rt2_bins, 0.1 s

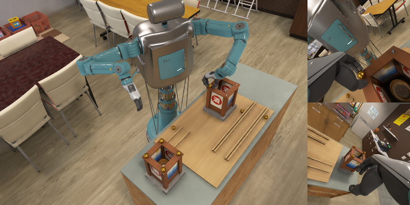R 401 -361 1156, 0 0 -100, 100 0 0, 46, tips 15 16 124, 21 77 125, 5 77 125. L 386 140 1054, 0 1 -100, 91 42 1, 30, tips 16 -24 124, 24 -69 125, 6 -70 125. Base. Camera 1279 -565 2101, -65 22 -73, 42 90 -10

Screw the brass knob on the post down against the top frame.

0 128 128 128 128 128 128 133 128 128 128 128 128 128 128 128 128 128 128 128 128 128 171 175 127 127 129 128 130 129 128 129 129 128 128 128
